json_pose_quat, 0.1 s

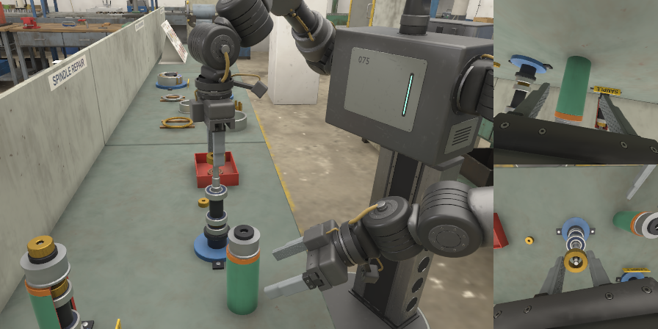R 592 -14 1047, 0 0 -100, 26 97 0, 36. L 590 194 909, 58 -58 -57, 71 71 0, 84. Base. Camera 909 569 1353, -50 -75 -44, -84 55 2
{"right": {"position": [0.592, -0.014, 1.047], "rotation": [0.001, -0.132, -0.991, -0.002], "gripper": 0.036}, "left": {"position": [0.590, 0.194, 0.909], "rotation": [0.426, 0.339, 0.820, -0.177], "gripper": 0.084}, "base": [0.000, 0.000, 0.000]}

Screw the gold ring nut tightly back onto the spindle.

{"right": {"position": [0.592, -0.014, 1.019], "rotation": [0.000, -0.132, -0.991, -0.002], "gripper": 0.001}}
